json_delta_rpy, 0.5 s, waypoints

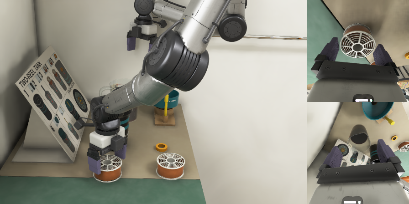R 331 -299 266, 3 1 -100, -83 55 -3, 94. L 375 145 48, 0 0 -100, -55 -84 0, 94. Base. Camera 195 1024 637, 6 -91 -40, -100 -8 4

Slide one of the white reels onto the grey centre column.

{"right": {"position": {"x": 0.0, "y": 0.1, "z": 0.0}}, "left": {"position": {"x": 0.0, "y": 0.0, "z": -2.0}, "rotation": {"roll": 0.0, "pitch": -0.1, "yaw": 0.0}, "grip": 0.57}, "base": {"forward": -0.2, "left": 0.0, "turn_left": 0.0}}
